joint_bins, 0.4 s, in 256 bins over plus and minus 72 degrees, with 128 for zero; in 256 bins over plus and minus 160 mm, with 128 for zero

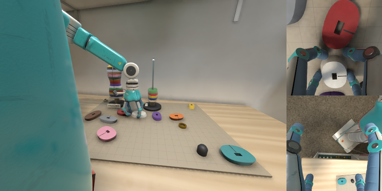R joints 138 63 -99 99 -35 113 148, 312 -222 439, -28 -20 -94, -9 98 -19, 126, tips 0 -73 123, 72 0 123, 0 72 123, -72 0 123. L joints 56 96 -84 115 -93 57 127, 338 473 19, 0 -1 -100, -8 100 -1, 57, tips 0 29 120, 23 0 118, 0 -41 123, -41 0 123. Torso joints 444. Base. Head 56 18. Camera 129 77 260, 54 78 -31, 82 -57 0

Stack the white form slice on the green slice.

128 128 128 128 128 128 128 255 128 128 128 128 128 128 128 128 128 128 128 128 137 138 137 131 141 143 94 129 128 134 130 137 128 131 128 120 131 120 128 131 128 128 128 128 128 128
